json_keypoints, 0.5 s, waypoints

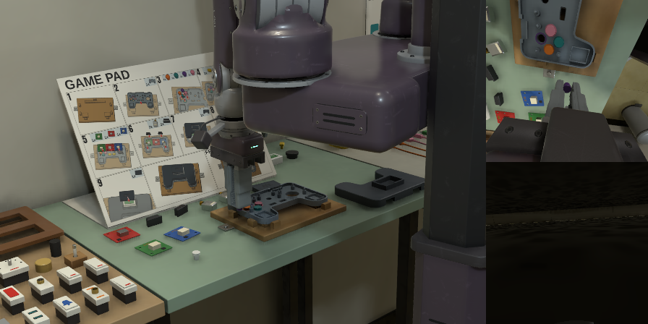R 554 -389 48, 26 -2 -97, -10 -100 0, 32. L 283 18 69, 0 0 -100, -97 23 0, 13. Base. Camera -493 962 546, 60 -74 -32, -78 -62 -4
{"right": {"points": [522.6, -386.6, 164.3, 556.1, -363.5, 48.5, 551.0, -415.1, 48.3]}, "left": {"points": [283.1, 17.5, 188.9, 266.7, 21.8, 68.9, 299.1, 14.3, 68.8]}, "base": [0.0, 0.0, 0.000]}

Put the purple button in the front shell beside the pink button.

{"right": {"points": [521.8, -386.0, 164.9, 555.3, -363.2, 49.0, 550.4, -414.8, 49.1]}, "left": {"points": [319.7, -54.8, 174.9, 306.0, -51.5, 54.8, 333.8, -57.8, 54.9]}, "base": [0.1, 0.0, 0.000]}
